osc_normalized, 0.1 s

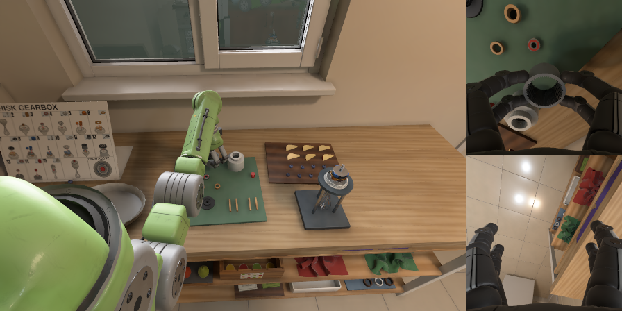R 473 -425 186, 0 0 -100, 64 77 0, 126, tips 18 -74 147, 18 74 147, -18 74 147, -18 -74 147. L 592 390 67, 0 0 -100, 38 92 0, 38, tips 19 27 131, 18 -27 130, -18 -27 130, -18 27 130. Base. Head 28 46. Camera 105 39 703, 61 33 -72, 47 -88 0

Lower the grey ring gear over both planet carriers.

[0.000, 0.000, 0.000, 0.000, 0.000, 0.000, -1.00, 0.000, 0.000, 0.000, 0.000, 0.000, 0.000, 0.000, 0.000, 0.000, 0.000, 0.000, 0.000, 0.006, -0.127, 0.075, 0.003, -0.010, -0.025, 0.63, 0.000, 0.000, 0.000, 0.000, 0.000, 0.000, 0.000, 0.000, 0.000, 0.000, 0.000, 0.000, 0.000, 0.000, 0.000, 0.000, 0.000]
